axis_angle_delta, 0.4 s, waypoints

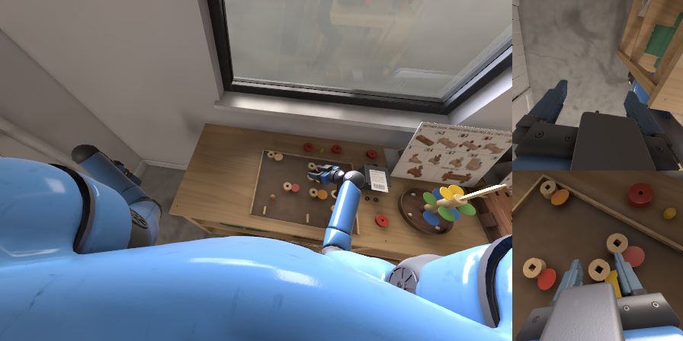R 547 -230 874, 50 44 -75, 66 -75 0, 53. L 341 659 917, 0 0 -100, 0 -100 0, 94. Base. Camera 95 10 1650, 47 7 -88, 15 -99 0

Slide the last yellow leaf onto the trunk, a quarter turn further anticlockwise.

right position: 0.0 0.4 -4.0; rotation: 0.08 0.07 0.99 1.2
left position: 0.0 0.0 0.0
base: 0.0 0.0 0.0
